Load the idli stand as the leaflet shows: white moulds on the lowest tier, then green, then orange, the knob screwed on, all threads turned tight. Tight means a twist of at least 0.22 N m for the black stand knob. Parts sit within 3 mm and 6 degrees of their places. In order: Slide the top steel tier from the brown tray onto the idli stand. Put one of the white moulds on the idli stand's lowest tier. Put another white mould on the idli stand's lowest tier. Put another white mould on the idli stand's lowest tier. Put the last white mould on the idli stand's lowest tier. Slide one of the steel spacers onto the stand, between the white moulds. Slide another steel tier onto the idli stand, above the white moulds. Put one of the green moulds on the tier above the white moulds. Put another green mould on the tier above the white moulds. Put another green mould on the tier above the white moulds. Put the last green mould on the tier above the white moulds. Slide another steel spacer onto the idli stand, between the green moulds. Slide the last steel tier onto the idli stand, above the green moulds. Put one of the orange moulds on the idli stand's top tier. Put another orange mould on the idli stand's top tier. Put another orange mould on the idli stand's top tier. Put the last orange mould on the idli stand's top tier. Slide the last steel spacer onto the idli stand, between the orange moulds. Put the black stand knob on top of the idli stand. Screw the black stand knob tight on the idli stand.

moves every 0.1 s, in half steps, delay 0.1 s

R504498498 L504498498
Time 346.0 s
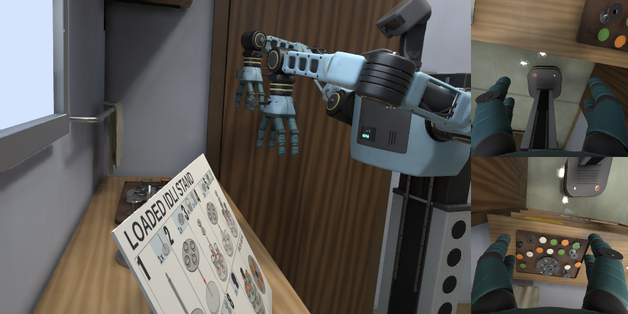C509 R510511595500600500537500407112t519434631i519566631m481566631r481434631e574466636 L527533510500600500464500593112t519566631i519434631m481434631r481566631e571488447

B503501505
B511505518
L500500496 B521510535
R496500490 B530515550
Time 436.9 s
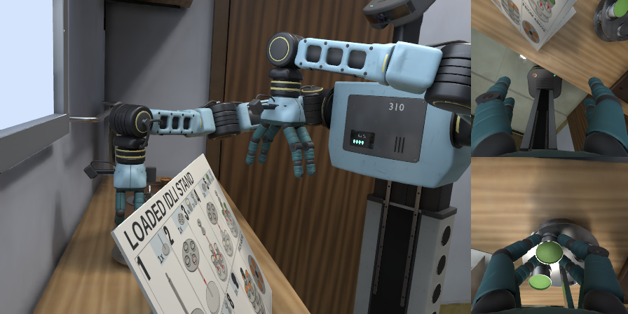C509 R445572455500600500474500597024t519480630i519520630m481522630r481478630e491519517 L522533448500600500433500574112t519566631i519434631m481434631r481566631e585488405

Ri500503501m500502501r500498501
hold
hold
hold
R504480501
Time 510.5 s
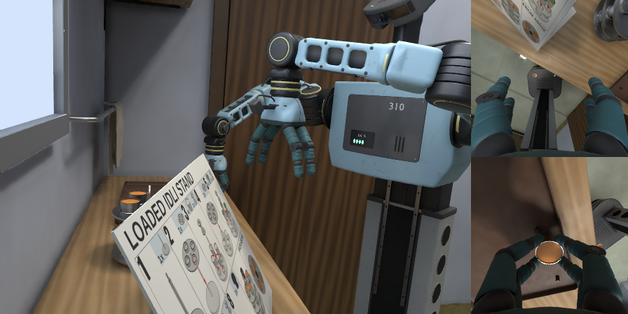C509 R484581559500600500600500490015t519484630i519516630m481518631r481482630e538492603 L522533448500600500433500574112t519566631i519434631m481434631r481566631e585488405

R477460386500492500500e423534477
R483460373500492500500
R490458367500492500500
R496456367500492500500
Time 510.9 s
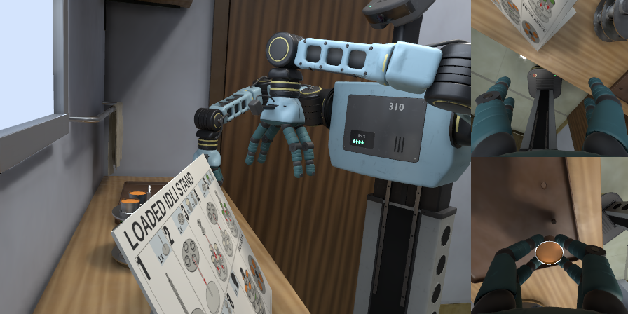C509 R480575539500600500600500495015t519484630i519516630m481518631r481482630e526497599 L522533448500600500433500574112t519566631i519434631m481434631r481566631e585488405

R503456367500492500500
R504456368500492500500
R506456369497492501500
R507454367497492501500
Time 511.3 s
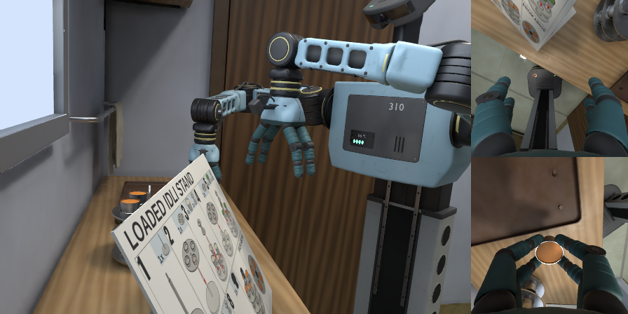C509 R479567516500600501600500500015t519484630i519516630m481518631r481482630e509504588 L522533448500600500433500574112t519566631i519434631m481434631r481566631e585488405

R509454367497492501500
R507456367500490500500e428518381
R503458367500490500500e439512374
R496458367499490502500
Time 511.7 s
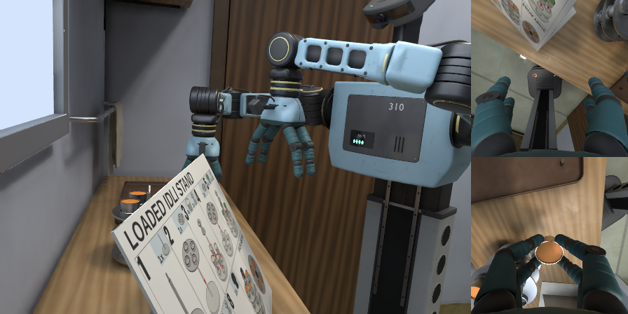C509 R480559490500600501600499506015t519484630i519516630m481518631r481482630e492510564 L522533448500600500433500574112t519566631i519434631m481434631r481566631e585488405

R489460369497490501500
R473466372497490501500
R457474376497490501500
R436490393499490502500
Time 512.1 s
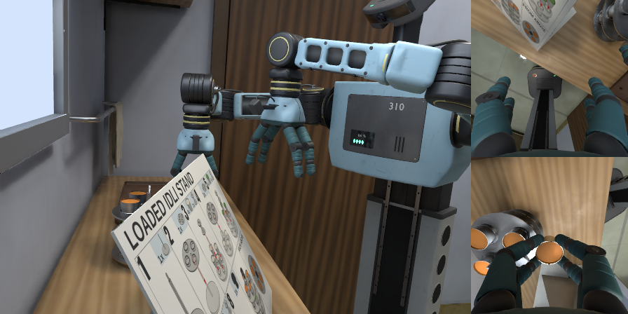C509 R475553467501600501599499512015t519484630i519516630m481518631r481482630e487510541 L522533448500600500433500574112t519566631i519434631m481434631r481566631e585488405

R424506414499492504500
R432522446499494504500
R450528474497496503500
R473522493
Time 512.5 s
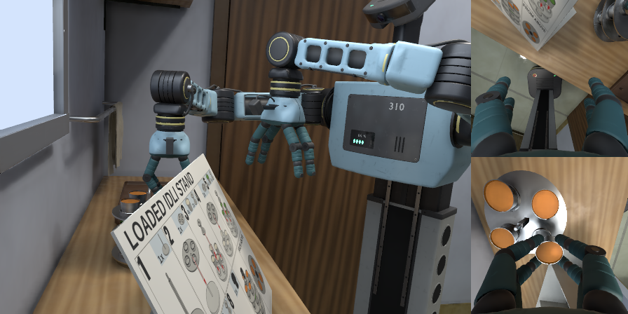C509 R465554455501600501599499516015t519484630i519516630m481518631r481482630e487510528 L522533448500600500433500574112t519566631i519434631m481434631r481566631e585488405

hold
hold
hold
hold
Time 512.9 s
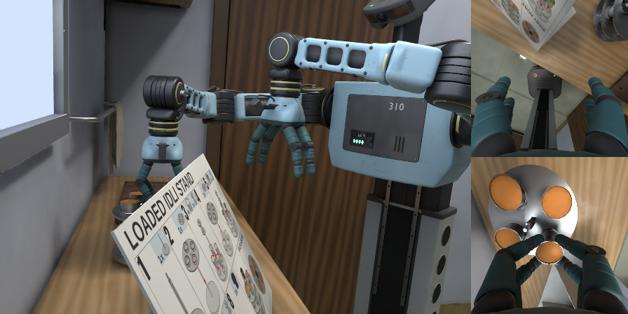C509 R462557454500600500599500516015t519484630i519516630m481518631r481482630e487510526 L522533448500600500433500574112t519566631i519434631m481434631r481566631e585488405

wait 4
R504500501
Ri501489496m501484493r501515494
hold
hold
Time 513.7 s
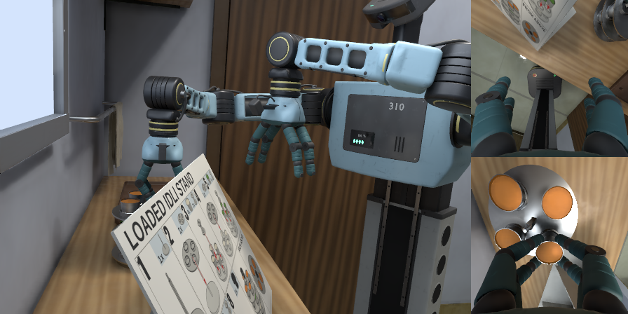C509 R462557454500600500599500516015t519484630i519516630m481518630r481482630e487511527 L522533448500600500433500574112t519566631i519434631m481434631r481566631e585488405

R503504503
R502510505
R502516505500498500500i501489496m501484494r501515494
R503516503t500505498i501492497m501488496r501512496
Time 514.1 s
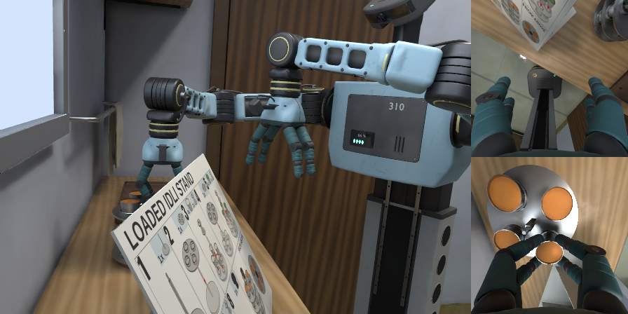C509 R462558455500600500599500516015t519484630i519516630m481518630r481482630e487511527 L522533448500600500433500574112t519566631i519434631m481434631r481566631e585488405

R504512501t500502499i500497499m500496499r500504499
Rt500499500i500501500m500501500r500499500
Rt500497500i500503500m500503500r500497500
Rt500495500i500505500m500505500r500495500
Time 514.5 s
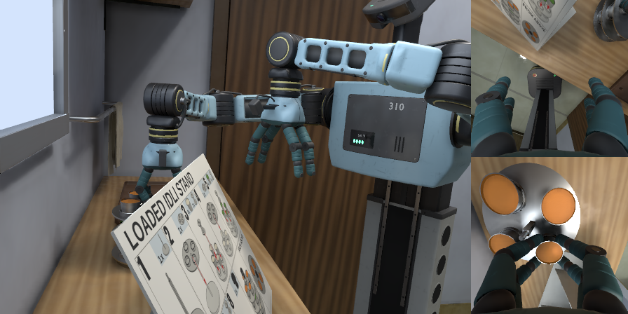C509 R462560455500600500599500517018t519483630i519517630m481519631r481480631e487512528 L522533448500600500433500574112t519566631i519434631m481434631r481566631e585488405

Rt500492500i500507500m500506500r500494500
hold
Rt500497501i500504501m500502501r500498501
hold
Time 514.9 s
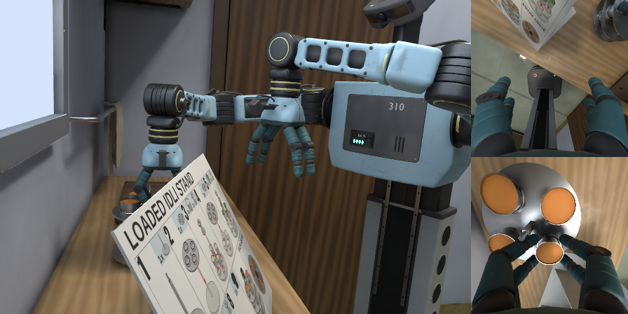C509 R462560455500600500599500517031t519476630i519523630m481525631r481475631e487512528 L522533448500600500433500574112t519566631i519434631m481434631r481566631e585488405

Rr500501500
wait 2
R502478501m500500499
R508458503500498500500t500497500i500503500m500503499r500497500
R525444509500494500500
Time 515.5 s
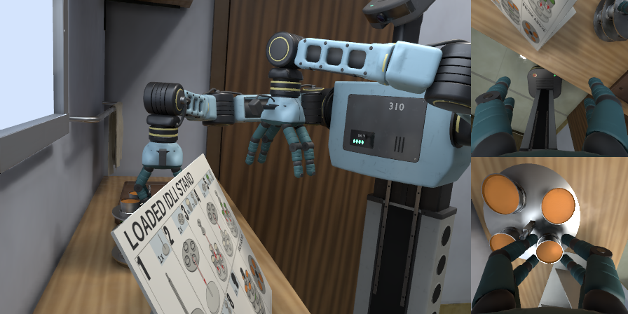C509 R462559455500600500598500517034t519475631i519525631m481525631r481475631e487512528 L522533448500600500433500574112t519566631i519434631m481434631r481566631e585488405

R543446522500488500500
R549460553502484501500
R543476587500484500500
R527494616500486500500
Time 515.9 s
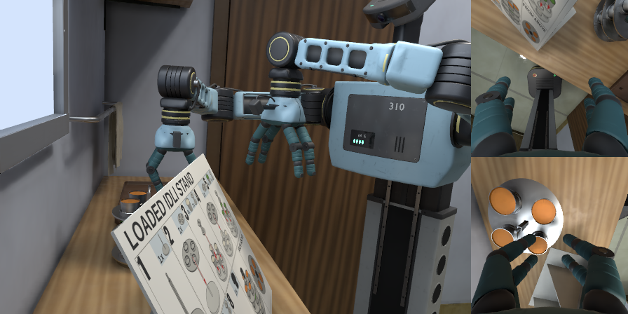C509 R468550461499600500597501524039t519472631i519528631m481528631r481473631e487509532 L522533448500600500433500574112t519566631i519434631m481434631r481566631e585488405

R511508629501488498500
R497516635503490499500
R490520635503492497500
R487522633503494499500
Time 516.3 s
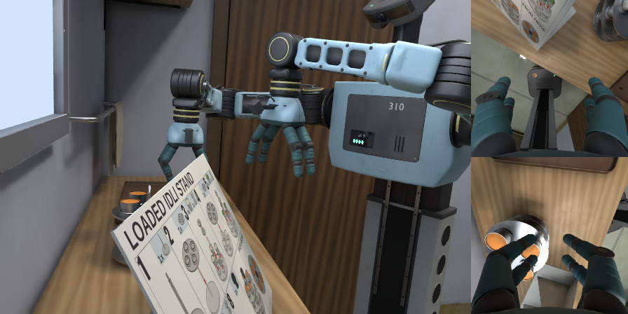C509 R469552486499600499595501532039t519472631i519528631m481528631r481472631e490509559 L522533448500600500433500574112t519566631i519434631m481434631r481566631e585488405

R487522633501494498500
R484524634501494498500
R484524634503494499500
R485524633503494499500
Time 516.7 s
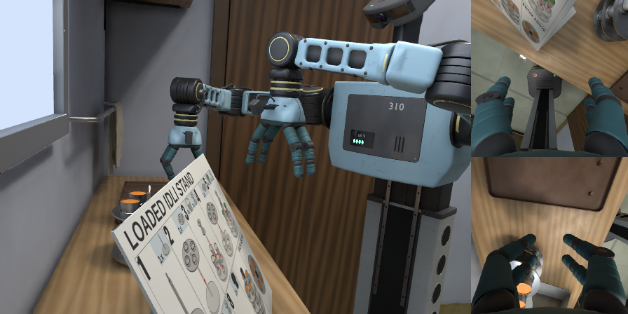C509 R466557509500600499594501535039t519472631i519528631m481528631r481472631e500507578 L522533448500600500433500574112t519566631i519434631m481434631r481566631e585488405

R487524631502494501500
R487524631502494501500
R489522632502494501500e572478561
R491522633e570482553
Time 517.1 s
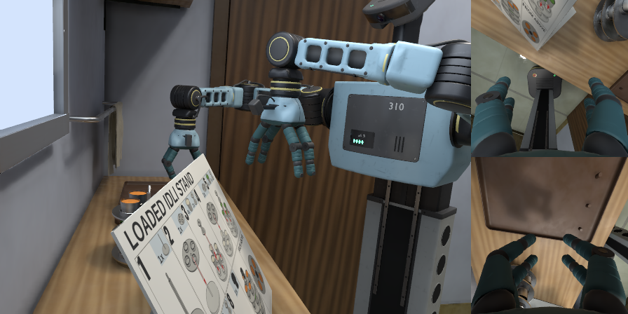C509 R464561529500600500592500538039t519472631i519528631m481528631r481472631e509503589 L522533448500600500433500574112t519566631i519434631m481434631r481566631e585488405

R493522633500496500500
R497522633500494500500
R501520634502494501500
R504520633502494501500
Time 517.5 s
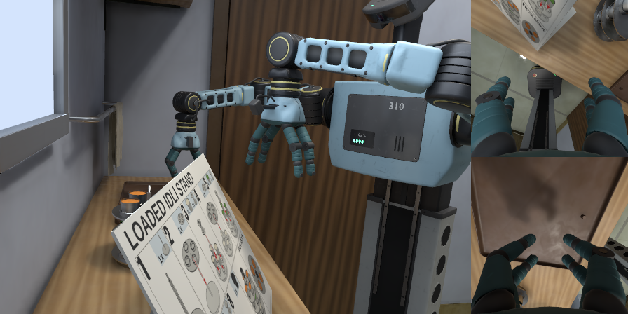C509 R462565553500600499591500541039t519472631i519528631m481528631r481472631e522499597 L522533448500600500433500574112t519566631i519434631m481434631r481566631e585488405

R508520634502494501500e554488521
R512520634502492501500e553492519
R517518631e552496516
R523516631502494501500e546500514
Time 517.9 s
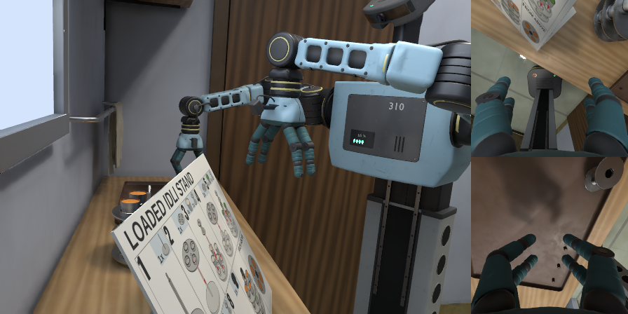C509 R463569577500600500589500545039t519472631i519528631m481528631r481472631e533497602 L522533448500600500433500574112t519566631i519434631m481434631r481566631e585488405

R529516629502492501500
R534514625502492501500
R538516613502492501500
R533512586
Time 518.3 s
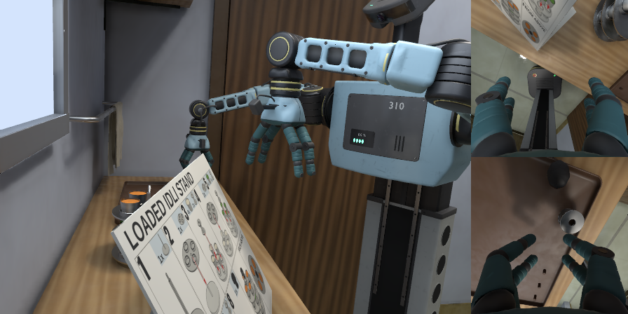C509 R468572599500600500587500549039t519472631i519528631m481528631r481472631e541496604 L522533448500600500433500574112t519566631i519434631m481434631r481566631e585488405

R528512559500496500500
R517506529
hold
R503500503
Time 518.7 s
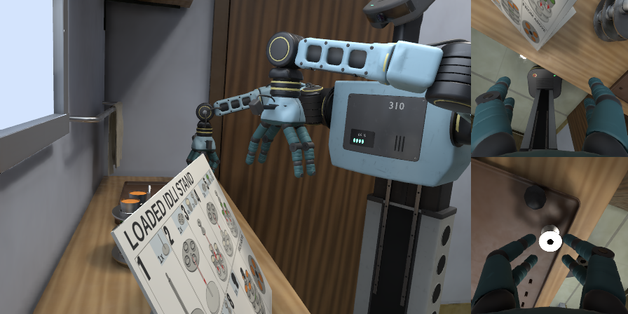C509 R472574609500600499586500551039t519472631i519528631m481528631r481472631e545496605 L522533448500600500433500574112t519566631i519434631m481434631r481566631e585488405

hold
hold
R503498499
hold
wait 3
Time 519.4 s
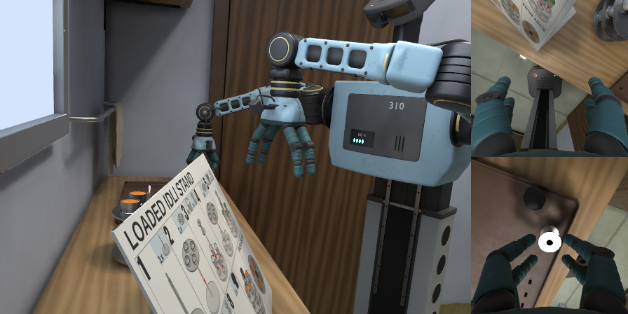C509 R472574609500600500586500551039t519472631i519528631m481528631r481472631e545496605 L522533448500600500433500574112t519566631i519434631m481434631r481566631e585488405

R504514499
R505530498
R503538497e489518500
R503534497
R503522499
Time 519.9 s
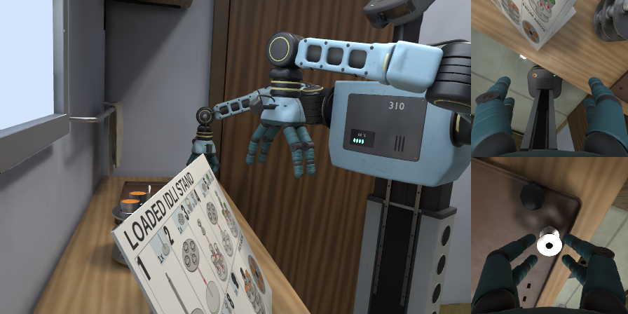C509 R472579609500600500586500551039t519472631i519528631m481528631r481472631e544497605 L522533448500600500433500574112t519566631i519434631m481434631r481566631e585488405

hold
hold
Rt500505500i500495500m500496500r500505500
hold
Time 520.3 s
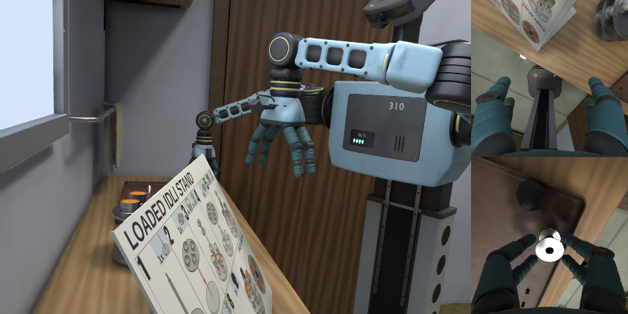C509 R472582609500600500586500551039t519472631i519528631m481528631r481472631e544499605 L522533448500600500433500574112t519566631i519434631m481434631r481566631e585488405

Rt500505500i500495500m500496500r500505500
Rt500505500i500495500m500496500r500505500
Ri500495500m500496500r500504500
Rt499500500i500499500m500496500
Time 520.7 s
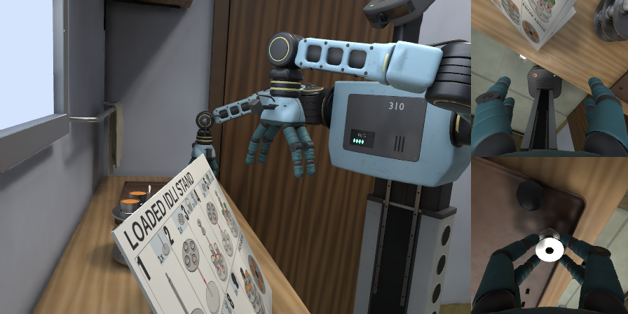C509 R472582609500600500586500551028t519479631i519523631m481523631r481478631e544499605 L522533448500600500433500574112t519566631i519434631m481434631r481566631e585488405

Rt500503499i500496499m500498500r500503499
Rt500505498i500493498m500496499r500506498
Rt500504499i500494498m500497499r500505499
Rr500504499
hold
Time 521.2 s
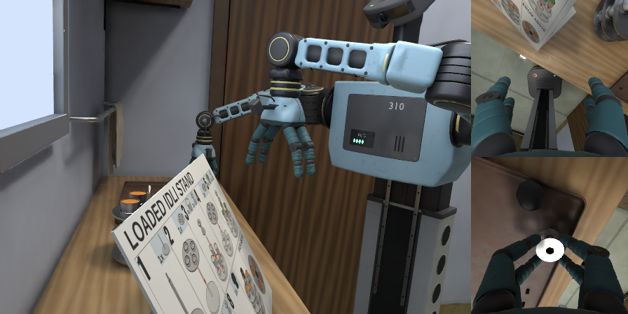C509 R472582609500600500586500551026t519480631i519522631m481522631r481479631e544499605 L522533448500600500433500574112t519566631i519434631m481434631r481566631e585488405

hold
R503474499
R501450496502496501500
R495432479502486501500
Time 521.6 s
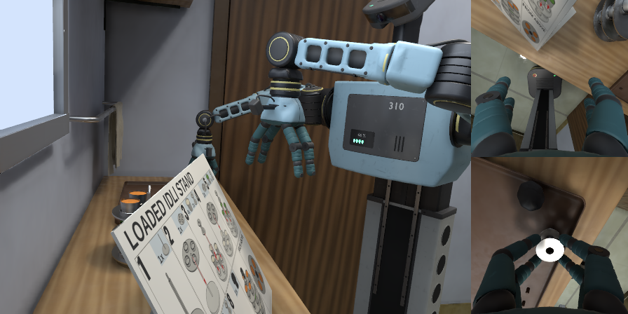C509 R472580609500600500586500551026t519480631i519522631m481522631r481479631e544498605 L522533448500600500433500574112t519566631i519434631m481434631r481566631e585488405

R484430454500474500500
R472436422498464499500e482494496
R461444399498460499500m500496499r500505499e464502494
R459452383500458500500i500494499e450506491
